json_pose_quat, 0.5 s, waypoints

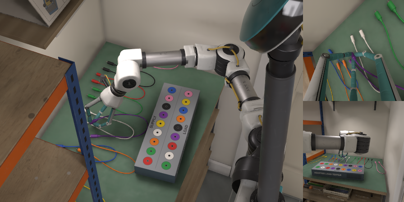R 699 -259 44, 44 23 -87, -77 -40 -50, 9, tips 0 -13 198, 8 5 197, -8 5 198. Base. Camera 89 586 1486, 24 -56 -79, -92 -39 -1
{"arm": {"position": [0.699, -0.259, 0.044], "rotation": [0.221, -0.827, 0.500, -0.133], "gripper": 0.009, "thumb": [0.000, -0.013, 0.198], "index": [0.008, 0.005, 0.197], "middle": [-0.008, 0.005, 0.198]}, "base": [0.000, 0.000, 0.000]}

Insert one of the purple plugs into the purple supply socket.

{"arm": {"position": [0.606, -0.306, 0.120], "rotation": [0.129, -0.727, 0.674, 0.031], "gripper": 0.010, "thumb": [0.000, 0.004, 0.192], "index": [-0.012, -0.007, 0.188], "middle": [0.013, -0.007, 0.188]}}
